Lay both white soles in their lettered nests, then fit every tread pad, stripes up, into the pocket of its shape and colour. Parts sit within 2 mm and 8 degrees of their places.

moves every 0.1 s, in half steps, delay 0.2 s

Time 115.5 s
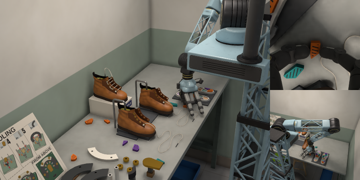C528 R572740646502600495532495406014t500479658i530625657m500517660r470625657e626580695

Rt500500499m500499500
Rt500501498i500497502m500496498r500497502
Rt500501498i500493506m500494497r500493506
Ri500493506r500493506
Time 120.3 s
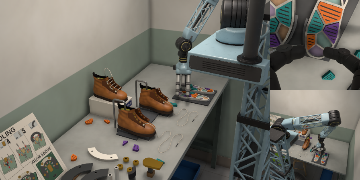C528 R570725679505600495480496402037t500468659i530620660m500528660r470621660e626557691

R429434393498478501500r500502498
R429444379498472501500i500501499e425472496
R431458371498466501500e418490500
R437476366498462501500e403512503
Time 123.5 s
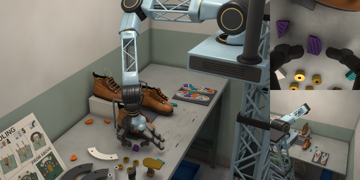C528 R499738549505600499599495490040t500467658i530625657m500530660r470624657e501592637

R500514500
R500506500m500495500
R501502502t500503500m500495500
Rm500495500
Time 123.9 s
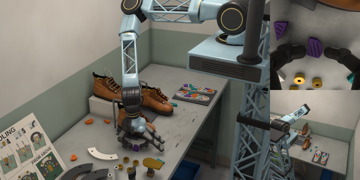C528 R498740549505600499599495490030t500473658i530625657m500526660r470624657e500594636

Rt500503499m500495500
Rt500503499m500495500
Rt500504500m500495500
Rt500500499i500499501m500498499
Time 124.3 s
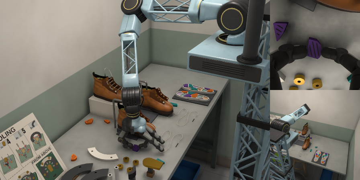C528 R499740549505600499599495490023t500475658i530625657m500521660r470624657e500595636

Rt500502498i500495505m500495497r500496504
Ri500493506r500493506
Rt500504498i500493506m500494497r500493506
Ri500492506r500492506
Ri500495503m500495498r500492506
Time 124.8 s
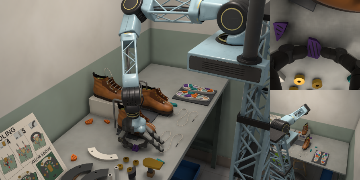C528 R498740549505600499599495490022t500474658i530618663m500520660r470620661e500595636

Ri500497502r500492506
R500498500r500492505
R500490500t500503499i500504497r500493504
R502478499i500506496m500496499r500496502
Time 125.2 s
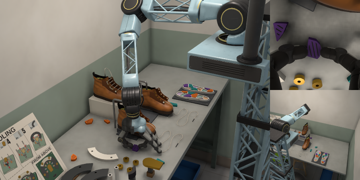C528 R498740549505600499599495490022t500474658i530608670m500520660r470611668e500594636

R500460500
R500444500i500507495r500502499
R500432500t500502499i500505496r500503498
R505428504499498498500r500504498e512442514
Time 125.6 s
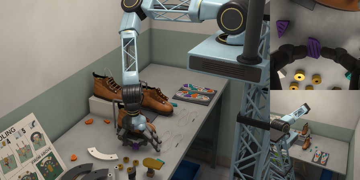C528 R498734549505600499599495490022t500475658i530612668m500520661r470606671e501588637

R517426518499488498500i500503497r500503498e520434519
R532428537500476500500r500503498e529426527
R554438564500460500500i500505496e542420539
R571450587502446499500r500502499e553416551
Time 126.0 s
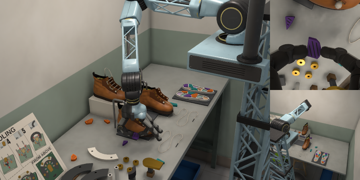C528 R501719551505600499600495495022t500475658i530612668m500520661r470610668e505574642

R578470601502438499500i500506495
R579486605502436499500r500501499
R578496608501436497500
R574500610501436497500
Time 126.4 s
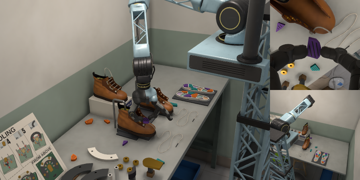C528 R515710570504600502594496534022t500475658i530612667m500520661r470612667e517558652

R569500613502436499500e562446539
R563500614502436499500
R558500617502436499500
R557498619502436499500
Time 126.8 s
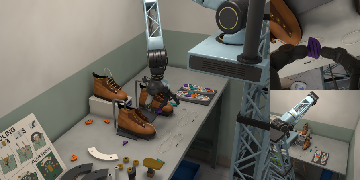C528 R530710593503600504568495574022t500475658i530612668m500520661r470612666e530546660

R562498616502436499500
R566500615502436499500
R562502616502436499500
R554506619502436499500
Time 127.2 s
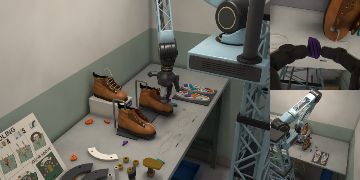C528 R543710617501600504526496596022t500475658i530612668m500520661r470612666e544535664

R549518621501436497500
R545530626502436499500
R540542626502436499500
R538548627502436499500
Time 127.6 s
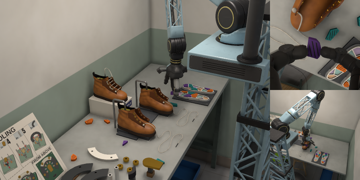C528 R554713642499600504479496598022t500475658i530612668m500520661r470612666e554532669

R535552625502438499500
R531554618502442499500
R525550594502454499500
R516542566502468499500
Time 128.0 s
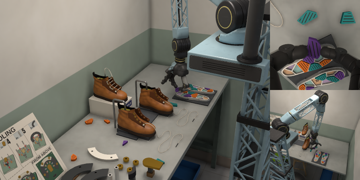C528 R562723669497600503437496578022t500475658i530612668m500520661r470612666e563540678

R505532534503484501500
R501522513
hold
R499502498500500500500
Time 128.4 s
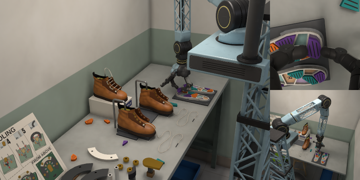C528 R565732681496600502422496563022t500475658i530612668m500520661r470612666e567547682

hold
hold
R500504500498500501500
R500510500497500502500
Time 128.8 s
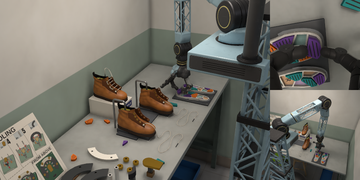C528 R565732681496600503422496563022t500475658i530612668m500520661r470612666e567548682

R500510500497502502500
R500508500
R500508500
R500508500
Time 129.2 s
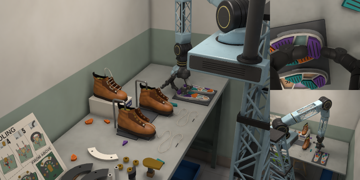C528 R565734681495600501423496564022t500475658i530612668m500520661r470612666e569549684

R500508500
R500506500
R500504500
hold
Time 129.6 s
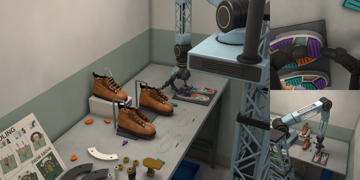C528 R565736681495600500423496564022t500475658i530612668m500520661r470612666e569551684

hold
hold
Rt500501500i500503498m500498499
R500502500t500499500i500501500m500499500
Rm500501500
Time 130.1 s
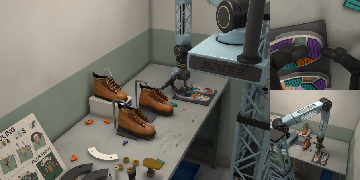C528 R565736681495600501423496564022t500475658i530612668m500520661r470612666e569551684

Rt500499500
Rt500498500i500498501m500502500
R502498499i500497502m500502500
R501490497t500493501i500498502m500506500r500501499
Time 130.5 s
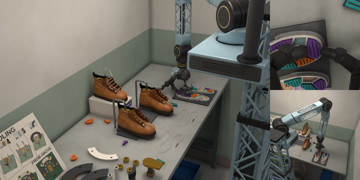C528 R565736681496600501423496564023t500474658i530612667m500521661r470612666e569551684

R499478498t500491500i500507495m500509499r500506496
R498458501501498502500t500490500i500512491m500511499r500509493
R497440499t500495500i500510492r500509493
R492424493500494500500i500508493r500507495
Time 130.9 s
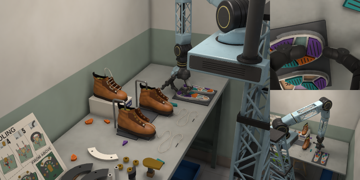C528 R565733681495600501423496564036t500468658i530613667m500527660r470615664e570547683

R482414487499490498500i500505496
R467404477499484498500r500502498
R456398465498476501500i500502498
R443396451500468500500r500501499
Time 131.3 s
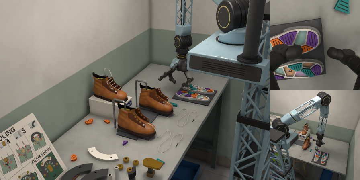C528 R562717679495600501419496559046t500464658i530623658m500533660r470624658e569529674

R435398440499464498500
R424402428499458498500
R415408421500452500500
R410420415500448500500
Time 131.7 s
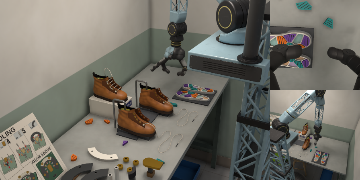C528 R550695668495600500408496539046t500464658i530624657m500534660r470625657e563509656

R404432409499446498500
R397452404499442498500
R392470400498440501500
R391486398498436501500
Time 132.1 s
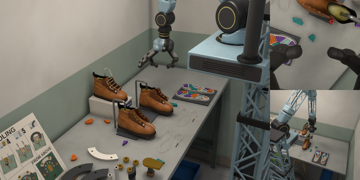C528 R531679650496600499400496501046t500464658i530624657m500534660r470625657e555496636

R388496400500436500500
R385500399500434500500e434514447
R386500401498434501500e439518456
R386502405498434501500e445524466
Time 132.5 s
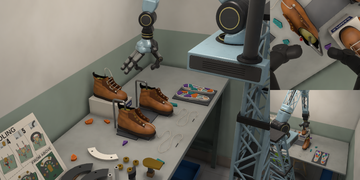C528 R507676629497600497410496456046t500464658i530624657m500534660r470625657e542497624

R387506412499434503500e445532475
R389520415499436503500e439544486
R390532421499438503500e433558491
R395550430501438502500e427574497
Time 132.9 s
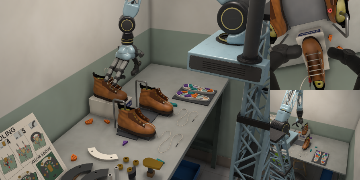C528 R483677610499600496442496419046t500464658i530624657m500534660r470625657e529504617

R398562440499440503500e425586500
R405574452499444503500e426594502
R412584464499448503500
R419590478499452503500
